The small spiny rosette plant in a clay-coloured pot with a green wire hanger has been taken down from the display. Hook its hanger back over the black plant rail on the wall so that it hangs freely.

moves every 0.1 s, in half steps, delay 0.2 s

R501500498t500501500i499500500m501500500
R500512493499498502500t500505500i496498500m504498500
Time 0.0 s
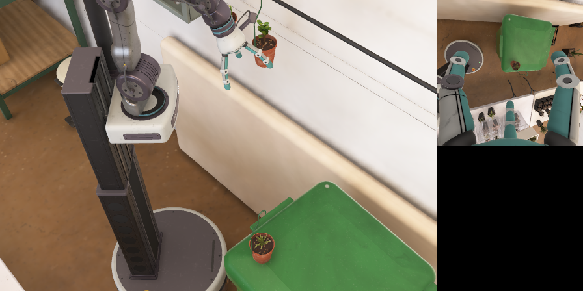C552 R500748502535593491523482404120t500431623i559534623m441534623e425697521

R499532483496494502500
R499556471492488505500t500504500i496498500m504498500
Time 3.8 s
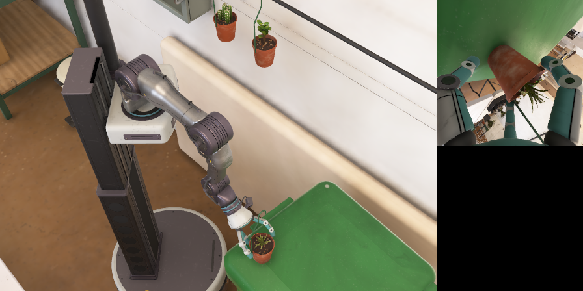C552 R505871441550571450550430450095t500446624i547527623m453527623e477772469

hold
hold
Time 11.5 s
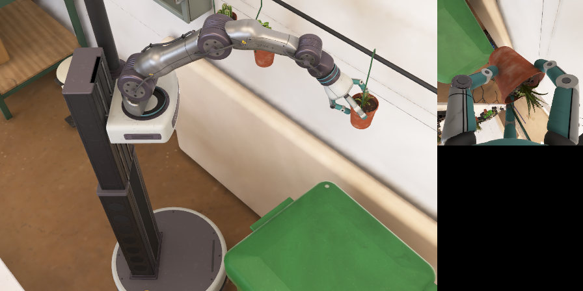C552 R574778491559579488578439483063t500473622i539523623m463522623e483727509

Ri477496497m522497497
R497498498500500500500i477496497m522497496
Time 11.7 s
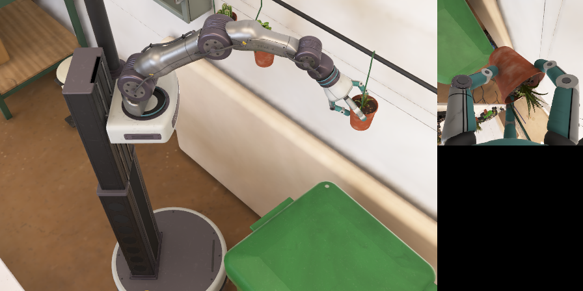C552 R574779491559579488578439483063t500473622i539523623m463522623e484727509

Ri477496497m522497497
Ri478496497m522497497
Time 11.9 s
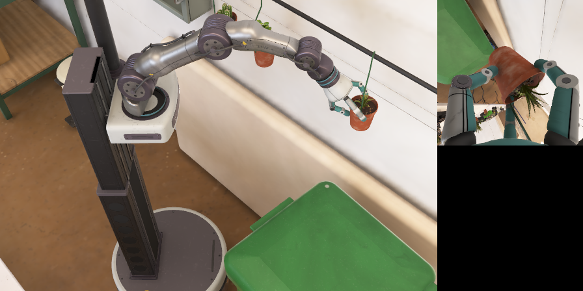C552 R574780491559579488578439483063t500473622i539523623m463522623e484727509

R497500498t500503499i483497498m515494498
Rt500501500i494499500m506499500
Rt500499500i501501500m499501500
Rt500497500i503501500m497502500
Rt500495500i504502500m496502500
Rt500475501i514508500m486508500
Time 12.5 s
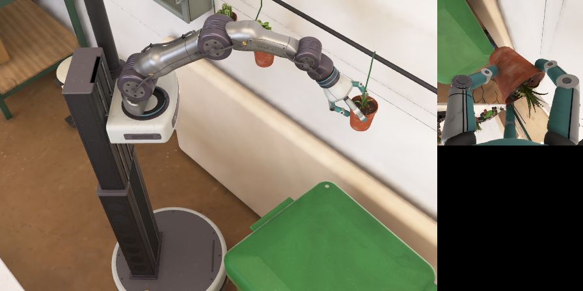C552 R574780490559579488578439483066t500473622i541524623m461522623e484727509

Rt500473501i515509500m485509500
Ri509505500m491505500
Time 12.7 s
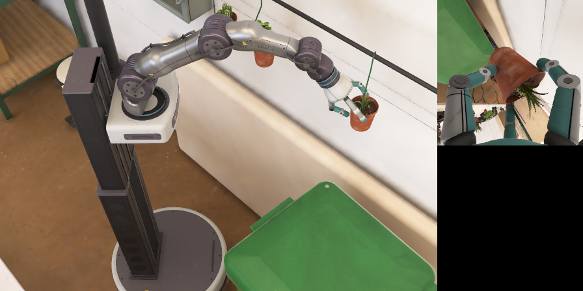C552 R574780490559579488578439483072t500469622i543525623m459524623e484727509

Ri499500499m500500499
Ri494497500m504498500
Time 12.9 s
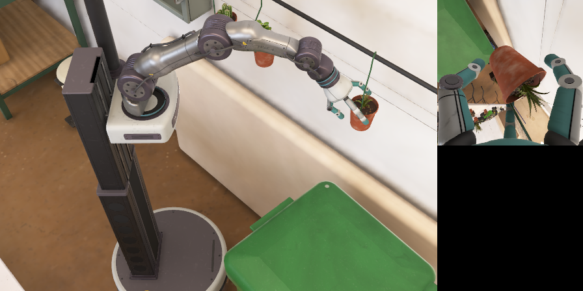C552 R574780490559579488578439483102t500449624i554531624m448530624e484727509

R497498498t500494500i500500499m498501500
R487498499t500491500i505503500m494503500
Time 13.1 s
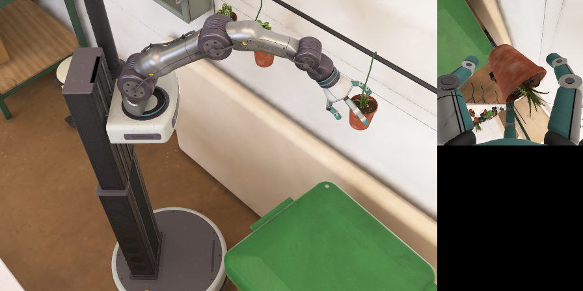C552 R574780490559579488578439483104t500444623i552530623m449529623e484727509

R476498501
R459496505499500502500
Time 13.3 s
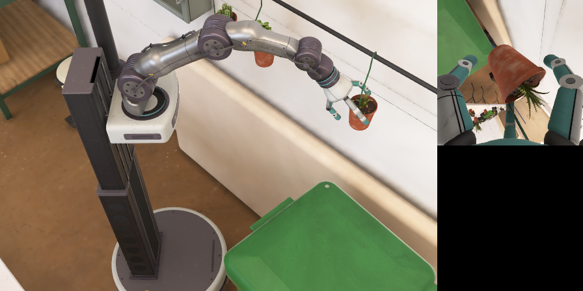C552 R574780490559579488578439483106t500441623i551530623m448530623e484727509

R447496510501500503500
R434494511501500506500
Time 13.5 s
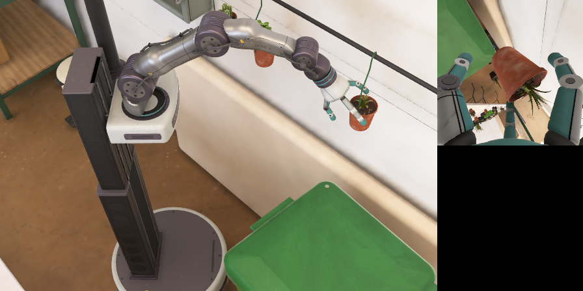C552 R571780491559579487578439483116t500435623i556532623m444532623e482725509

R423494514502500508500
R413492515503500514500
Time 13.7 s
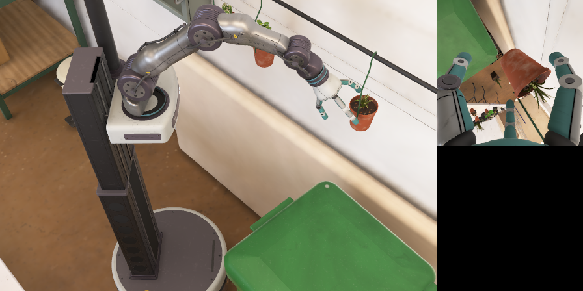C552 R565779492559580488578440483117t500435623i556533623m444532623e478721510

R411488516504500517500
R416488514504500517500
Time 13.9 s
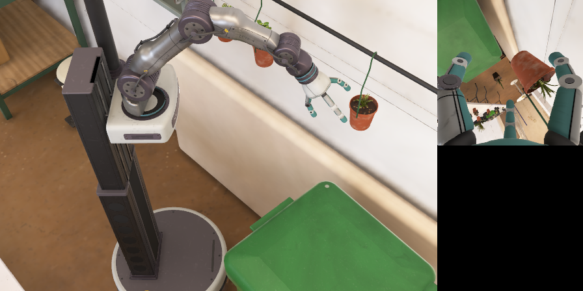C552 R557779494556582488580442483117t500435623i556533623m444532623e473715511

R427488512503500514500
R443490509502500513500
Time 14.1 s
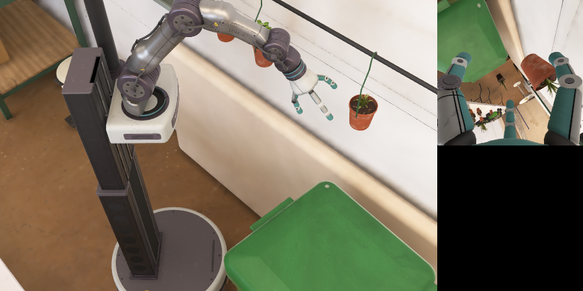C552 R548777496552585489583447482117t500435623i556533623m444532623e467711512

R456492506503500511500
R475496503
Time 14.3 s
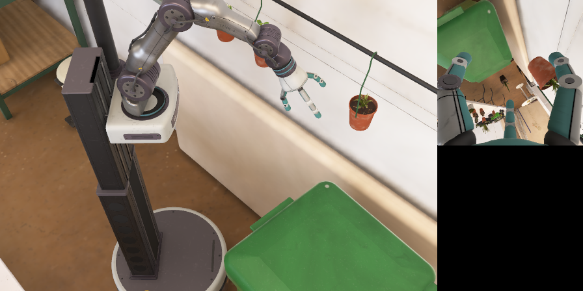C552 R541776497548587490585451482117t500435623i556533623m444532623e462707513

hold
hold
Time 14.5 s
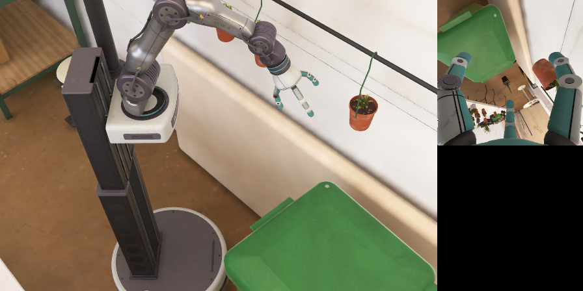C552 R537776498545589490587454481117t500435623i556533623m444532623e459706514

hold
hold
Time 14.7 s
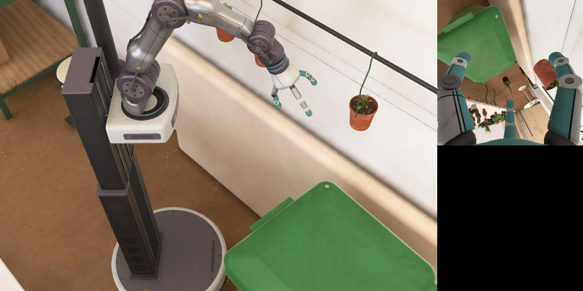C552 R537776498545589491587454481117t500435623i556533623m444532623e458705514

R499500497
hold
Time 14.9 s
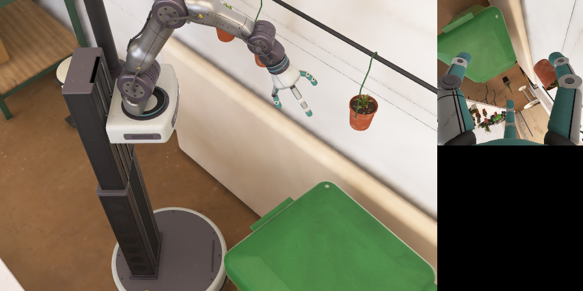C552 R537776498545589491587454481117t500435623i556533623m444532623e458705514

hold
hold
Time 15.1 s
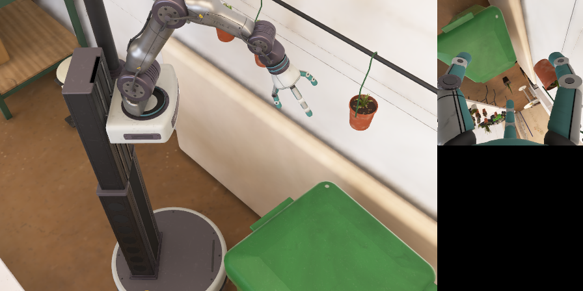C552 R537776498545589491587454481117t500435623i556533623m444532623e458705514

hold
R499500497
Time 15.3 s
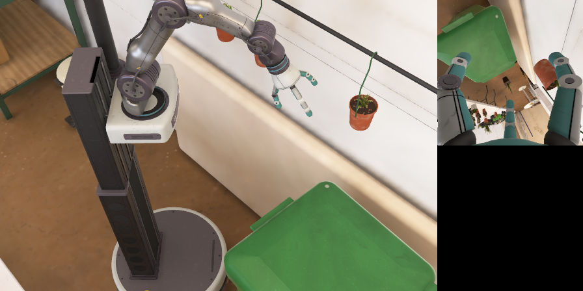C552 R537776498545589491587454481117t500435623i556533623m444532623e458705514

hold
hold
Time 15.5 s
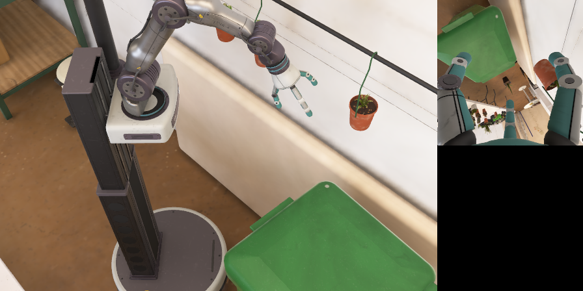C552 R537776498545589491587454481117t500435623i556533623m444532623e458705514

hold
hold
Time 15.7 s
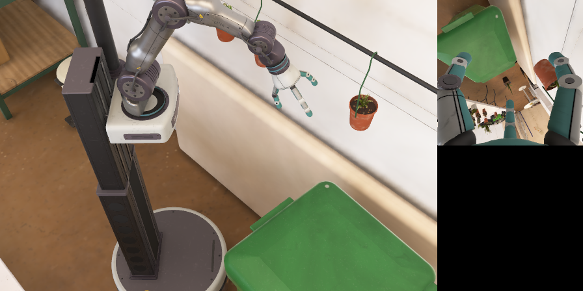C552 R537776498545589491587454481117t500435623i556533623m444532623e459705514

hold
hold
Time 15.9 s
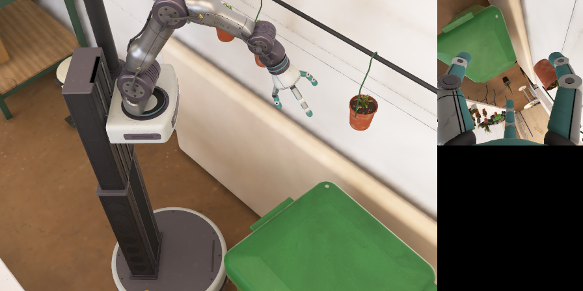C552 R537776498545589491587454481117t500435623i556533623m444532623e459705514

hold
hold
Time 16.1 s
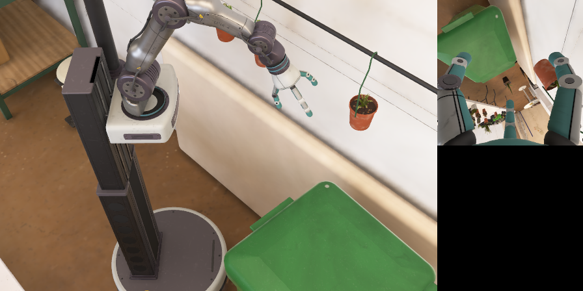C552 R537776498545589491587454481117t500435623i556533623m444532623e459705514

hold
hold
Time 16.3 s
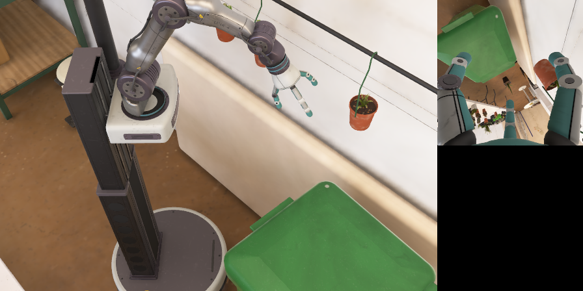C552 R537776498545589491587454481117t500435623i556533623m444532623e459705514

hold
hold
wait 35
done
